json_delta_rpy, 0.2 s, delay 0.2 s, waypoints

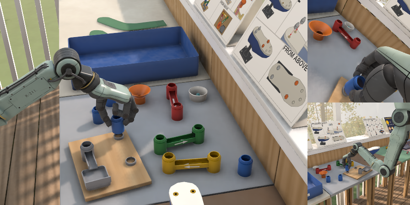R 602 -104 83, 1 -1 -100, 98 -19 1, 30, tips 20 31 148, 31 80 150, 8 80 149, -14 52 68. Base. Camera 213 -1124 857, 38 74 -55, 88 -47 -3

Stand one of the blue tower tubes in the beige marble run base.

{"arm": {"position": {"x": 0.3, "y": -0.3, "z": -17.6}, "rotation": {"roll": 0.0, "pitch": 0.1, "yaw": 0.5}, "grip": 0.14, "thumb": {"thumb_x": 2.8, "thumb_y": 28.9, "thumb_z": -9.1}, "index": {"index_x": -1.9, "index_y": -13.8, "index_z": -4.1}, "middle": {"middle_x": -0.3, "middle_y": -14.8, "middle_z": -5.8}, "ring": {"ring_x": 0.0, "ring_y": 0.1, "ring_z": 0.0}}}
